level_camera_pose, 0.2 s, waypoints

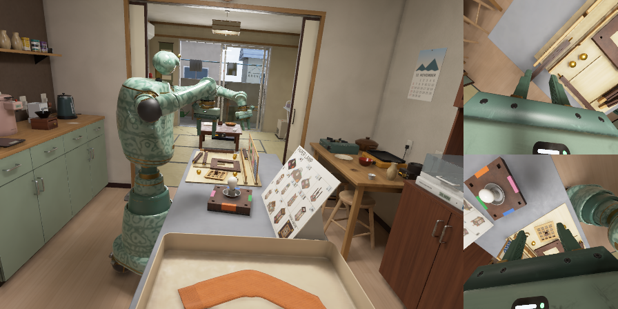R -98 285 1203, 1 100 0, -95 1 32, 62. L 128 368 1800, 24 96 -13, -82 14 -55, 36. Base. Camera 1405, 2 30 95, 100 -7 0
R475571551501600500405501532062 L532592700524596487418514445036 B500500500

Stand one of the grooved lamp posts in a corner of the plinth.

R476571551501600500405501532061 L532592701521597485444499417036
